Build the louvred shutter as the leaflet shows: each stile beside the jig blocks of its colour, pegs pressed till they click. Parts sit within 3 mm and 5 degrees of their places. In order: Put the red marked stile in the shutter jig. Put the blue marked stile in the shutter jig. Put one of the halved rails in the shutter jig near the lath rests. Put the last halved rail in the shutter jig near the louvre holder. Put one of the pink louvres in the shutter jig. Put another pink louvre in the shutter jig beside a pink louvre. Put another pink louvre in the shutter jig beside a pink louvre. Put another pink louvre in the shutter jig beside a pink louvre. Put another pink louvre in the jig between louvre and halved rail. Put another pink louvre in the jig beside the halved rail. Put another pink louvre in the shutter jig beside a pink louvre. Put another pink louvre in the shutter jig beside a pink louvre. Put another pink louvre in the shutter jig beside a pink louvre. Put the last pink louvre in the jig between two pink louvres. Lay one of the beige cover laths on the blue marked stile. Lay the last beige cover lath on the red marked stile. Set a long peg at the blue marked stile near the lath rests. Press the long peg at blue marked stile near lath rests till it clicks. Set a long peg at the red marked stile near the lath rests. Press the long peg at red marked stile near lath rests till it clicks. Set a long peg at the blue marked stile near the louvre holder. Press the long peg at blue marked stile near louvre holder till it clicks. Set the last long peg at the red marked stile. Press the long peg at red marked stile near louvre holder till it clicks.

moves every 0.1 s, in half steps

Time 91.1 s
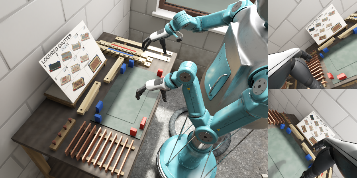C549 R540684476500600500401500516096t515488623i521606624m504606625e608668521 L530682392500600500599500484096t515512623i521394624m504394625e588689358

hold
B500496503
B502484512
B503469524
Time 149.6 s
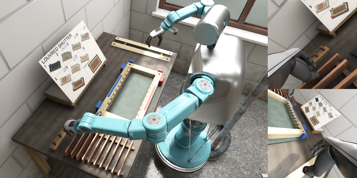C549 R550729547500600500401500486049t515514624i521579626m504579625e636677590 L440743378499600500593500463014t515468624i521438626m504439625e530679352

L500532500t500495500i500506500m500505500
L500522500t500495500i500506500
L500510500t500495500i500507500m500505500
L500504500t500495500i500507499m500505500
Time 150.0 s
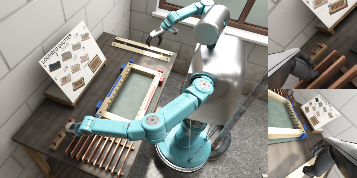C549 R550729547500600500401500486049t515514624i521579626m504579625e636677590 L440749378499600500593501463005t515464625i521444626m504443625e529681353

Lt500501500i500502499m500505500
Lt501494498i500505498m500501499
Lt501487495i499508497m501502498
L500492500t502481493i499511496m501503497e502488501
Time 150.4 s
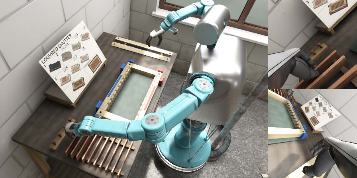C549 R550729547500600500401500486049t515514624i521579626m504579625e636677590 L440749378499600500593501463003t515464625i521446626m504445625e529681353

L500474500
L503448504500502500500i499512495m500505498
L509422509499504497500
L525418532497514492500
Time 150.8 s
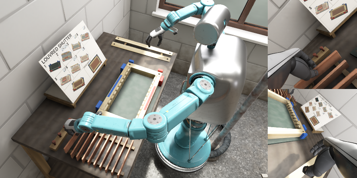C549 R550729547500600500401500486049t515514624i521579626m504579625e636677590 L440742378499600500592500462002t515462624i522446626m504445625e531677352

L548436562495528487500
L568464590491540482500
L581486605487546481500e493480510
L587498612483550479500e483480523
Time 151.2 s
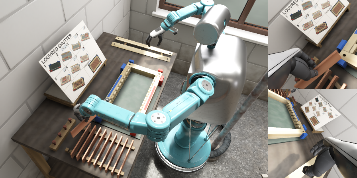C549 R550729547500600500401500486049t515514624i521579626m504579625e636677590 L453731395509599492579488440002t515462624i522446626m504445625e531673352

L590504613483552481500e477476531
L591506616480552482500
L591506616479550483500
L592506614478550485500
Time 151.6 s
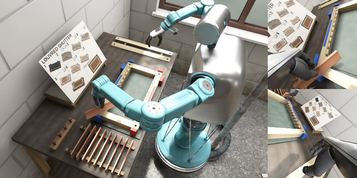C549 R550729547500600500401500486049t515514624i521579626m504579625e636677590 L472731417515595473551469420002t515462624i522446626m504445625e525668360

L590506613477550487500e460474576
L592504614476550489500e459472591
L593504612476550491500e461474606
L595506613477550493500e468476615
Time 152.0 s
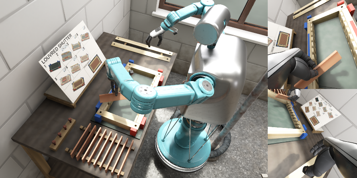C549 R550729547500600500401500486049t515514624i521579626m504579625e636677590 L491732440509588453518452414002t515462624i522446626m504445625e517663378

L593506612477550498500e475480628
L595506612476550500500e486482637
L595506612475550501500e499488652
L590512605477546502500e512494647
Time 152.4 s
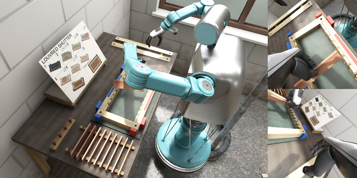C549 R550729547500600500401500486049t515514624i521579626m504579625e635677590 L510733463489577438487437424002t515462624i522446626m504445625e514659407

L579524590480540504500e520508631
L555534557487530505500e518516593
L522536515e505518536
L499528488500504500500e495512496
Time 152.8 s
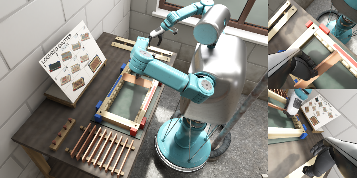C549 R550729547500600500401500486049t515514624i521579626m504579625e636677590 L521738475473570434474428435002t515462624i522446626m504445625e517662426

hold
Lt503484495m500506497
hold
hold
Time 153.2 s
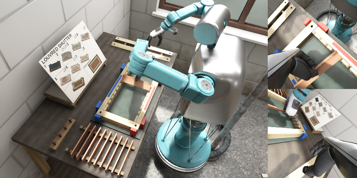C549 R550729547500600500401500486049t515514624i521579626m504579625e636677590 L520740474473570434474429435002t515463624i522446626m504445625e516662425

L499500497504498500500
L498502495508496502500
L496504489508496502500
L495508487506498501500
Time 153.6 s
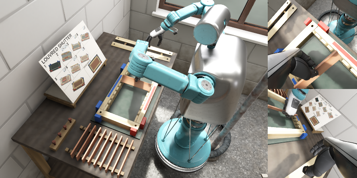C549 R550729547500600500401500486049t515514624i521579626m504579625e636677590 L520741472474573437475432431002t515463624i522446626m504445625e515662422

L493514486503498499500
L494518484
L492522481
L491524476
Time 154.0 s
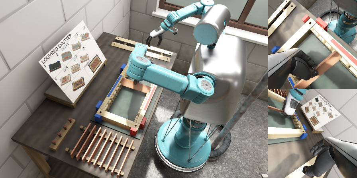C549 R550729547500600500401500486049t515514624i521579626m504579625e636677590 L518744469475574437476432430002t515463625i522446626m504445625e514664418

L490526475
L490524475
L492520481
L493516486
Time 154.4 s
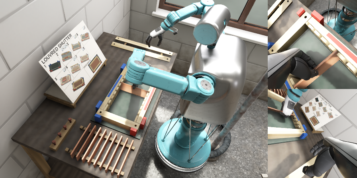C549 R550729547500600500401500486049t515514624i521579626m504579625e636677590 L516749464475574437476433430002t515463625i522446626m504445625e513666415

L497508492
hold
hold
hold
Lt501492497i499506498m500503498
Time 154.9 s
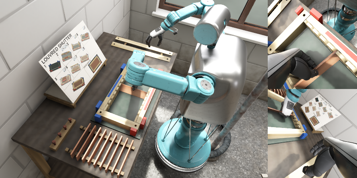C549 R550729547500600500401500486049t515514624i521579626m504579625e636677590 L516750463475574437476433430002t515463625i522446626m504445625e513667414

L501498503t500501500i500501500m500501500
L500496504i500499500m500499500
L502494505t500501500i500498500m500498500
L504486511t500501500i500498500m500497500
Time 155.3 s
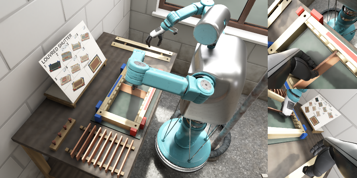C549 R550729547500600500401500486049t515514624i521579626m504579625e636677590 L516750464475574437476432430005t515465625i522445626m504444625e513667414

L508472517t500499500i500501500m500500499e507480514
L502444514502496501500t500504500i500495500m500495500e508466502
L490426498504490500500i500494499m500496500e506460474
L461444455512474497500e498474420
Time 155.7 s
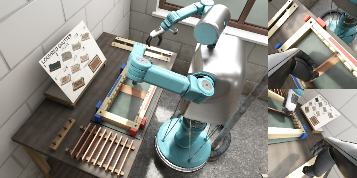C549 R550729547500600500401500486049t515514624i521579626m504579625e636677590 L516738465477575438479434427013t515468625i522440626m503439625e514661413

L431476417519460493500t500501500e495498374
L414496393523452493500e504512351
L413502388524450496500e516522353
L415502389524448500500m501500500e528522365
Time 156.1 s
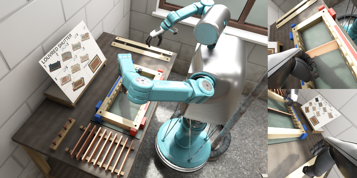C549 R550729547500600500401500486049t515514624i521579626m504579625e636677590 L499737444500586448505448415015t515468625i522438625m504438625e515662385

L415502389523448502500
L413502390524448505500
L413502388523450507500
L416502387522450510500e547526420
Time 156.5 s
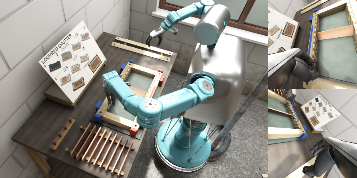C549 R550729547500600500401500486049t515514624i521579626m504579625e636677590 L482737422514593467538464415015t515468625i522438625m504438625e523669362

L418502388521450512500e544522435
L420504389520448514500e545522442
L420504389519448516500e540524453
L419504391518450517500e532520464
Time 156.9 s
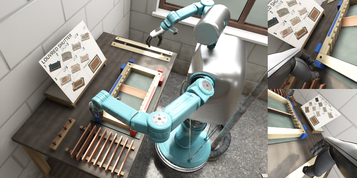C549 R550729547500600500401500486049t515514624i521579626m504579625e636677590 L465738399513598486570481431015t515468625i522438625m504438625e533673350

L421504392516450518500
L425504396513452519500
L432502406511456519500
L449502430508468515500
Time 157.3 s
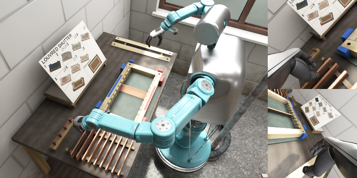C549 R550729547500600500401500486049t515514624i521579626m504579625e636677590 L450739379503600499590497457015t515468625i522438625m504438625e537677346

L467502458504480511500
L483500481502490505500
hold
L499500502
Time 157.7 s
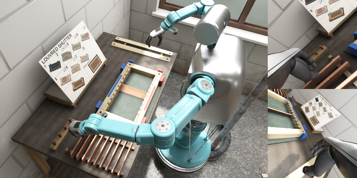C549 R550729547500600500401500486049t515514624i521579626m504579625e636677590 L447739375500600501593500463015t515468625i522438625m504438625e537678345

hold
hold
L499514502499500502500
L499528502
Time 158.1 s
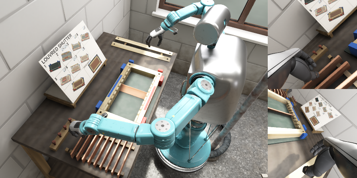C549 R550729547500600500401500486049t515514624i521579626m504579625e636677590 L447741375499600500593501462015t515468625i522438625m504438625e537678346

L500538500
L500540500t500496500i499502500m500503500
L500534500t500494500i499505500m500505500
L500524500t500494500
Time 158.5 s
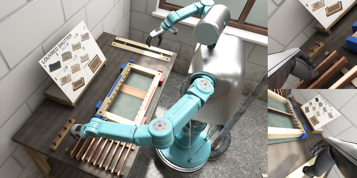C549 R550729547500600500401500486049t515514624i521579626m504579625e636677590 L447748375499600500593501462008t515464625i521441625m504442625e536680347

L500512500t500494500i500505500m500505500
Lt500494500i500505500m500505500
Lt500499500i500505500m499500500
Lt501493498i500502499m500502499
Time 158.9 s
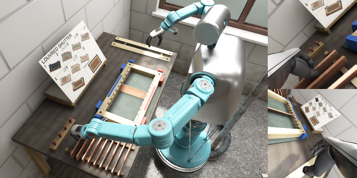C549 R550729547500600500401500486049t515514624i521579626m504579625e636677590 L447749375499600500593501462004t515463626i521444626m504443626e535680347

Lt502487495i500505497m500503497
L500492500t502481493i500508496m500506497
L500476500i499510496m500506497e504486497
L501450503498502499500
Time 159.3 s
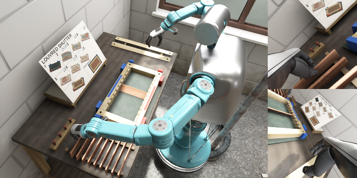C549 R550729547500600500401500486049t515514624i521579626m504579625e636677590 L447746375499600500593501462002t515460625i521444625m504443625e536679346

L505426509499504497500
L519420529498512495500
L539434558494522490500
L557458585492534485500
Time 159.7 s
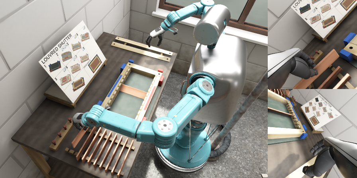C549 R550729547500600500401500486049t515514624i521579626m504579625e636677590 L453732383504600497588495452002t515460625i520443625m504443625e537676345

L568482603489542481500
L574498610487546481500e473478525
L576504616484546482500e469472534
L578504616484546483500
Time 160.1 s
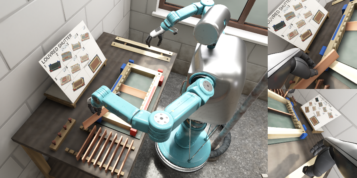C549 R550729547500600500401500486049t515514624i521579626m504579625e636677590 L466731403512598486570481431002t515460625i520443625m504443625e533671349

L579506615482546483500
L579506615481546484500
L579504615480546486500e451470576
L580504615481544489500e453466586
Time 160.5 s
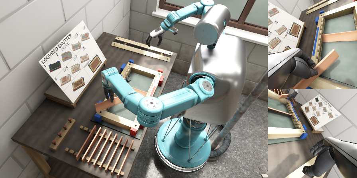C549 R550729547500600500401500486049t515514624i521579626m504579625e636677590 L483732426515593467541464416002t515460625i520443625m504443625e524666362

L581504614480544491500
L581506614479544492500
L581504614478546494500e465478625
L581504614477546498500e476478635
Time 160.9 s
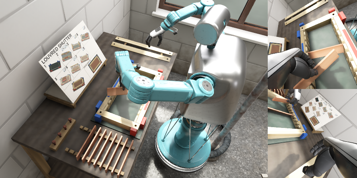C549 R550729547500600500401500486049t515514624i521579626m504579625e635677590 L501732451504585448508448415002t515460625i520443625m504444625e515661385

L581504614478546500500e488482643
L584506613478544500500e501492648
L582506612478544500500e515500651
L577512603480542504500e526510645
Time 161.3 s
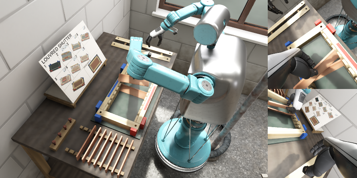C549 R550729547500600500401500486049t515514624i521579626m504579625e635677590 L515733471487576437485436425002t515460625i520443625m504444625e515659416

L568526585484538506500e532518624
L546534553489526504500t500484494e526520585
L516536514
L496526489500502500500
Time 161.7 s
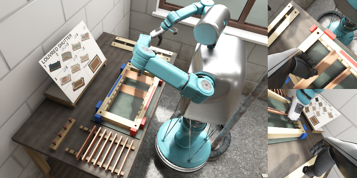C549 R550729547500600500401500486049t515514624i521579626m504579625e636677590 L524739483473570434474429435002t514460625i520443625m504443625e520663434

hold
hold
hold
hold
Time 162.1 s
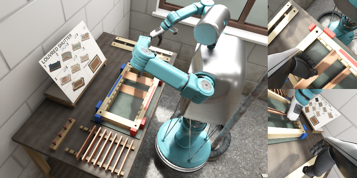C549 R550729547500600500401500486049t515514624i521579626m504579625e636677590 L524740482473570434473429435002t514460625i520444625m504443625e519663433

L497502492504502500500
L495504487507504499500
L493508481
L493514481
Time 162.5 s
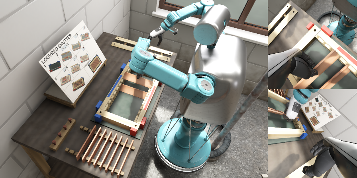C549 R550729547500600500401500486049t515514624i521579626m504579625e636677590 L523742479472572437472431433002t514460625i520444625m504443625e517663429

L492522481
L491526478
L488528474
L489528473
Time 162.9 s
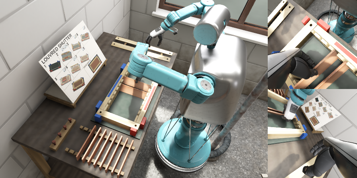C549 R550729547500600500401500486049t515514624i521579626m504579625e636677590 L520747474472572437472431433002t514460625i520444625m504443625e516666426

L491524476
L492518483
hold
L499502497
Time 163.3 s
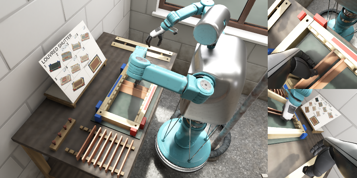C549 R550729547500600500401500486049t515514624i521579626m504579625e636677590 L519750471472572437472431433002t514460625i520444625m504443625e514667423

hold
L500500500
hold
Lt501492497i500505498m500503498
L501498503t501500500i500501500m500501500
L503496504t500501500i500499500m500499500
Lt500501500i500498500m500498500
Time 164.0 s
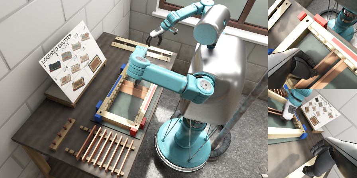C549 R550729547500600500401500486049t515514624i521579626m504579625e636677590 L519750472472572437472431433004t514462625i521443626m504443626e515667423

L504490506t500501500i500498500m500497500
L506480516t500502500i500497500m500497500
L504456515501498498500t500505500i500496500m500496500e508472506
L496430503504492497500t500505500m500498500
